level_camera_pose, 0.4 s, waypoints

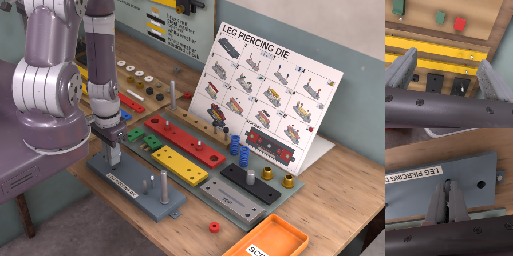R -217 882 1016, 0 100 -1, -70 1 71, 9. L -519 771 1508, 0 100 0, -71 0 71, 94. Base. Camera 934, 0 61 79, 100 0 0
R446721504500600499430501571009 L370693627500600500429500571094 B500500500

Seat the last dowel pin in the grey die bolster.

R446723504500600500430500571000
